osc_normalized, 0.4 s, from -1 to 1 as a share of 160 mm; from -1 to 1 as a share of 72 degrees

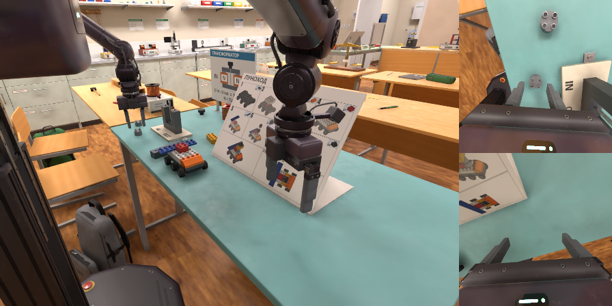R 457 -303 112, 0 0 -100, 0 -100 0, 110. L 218 434 48, 0 0 -100, 100 1 0, 46. Base. Camera 190 -657 402, 34 83 -44, 92 -39 -2

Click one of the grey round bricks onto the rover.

[0.000, 0.000, 0.000, 0.000, 0.000, 0.000, -1.00, 0.000, 0.002, -0.159, -0.001, 0.003, 0.000, 0.89, 0.000, 0.000, 0.000]
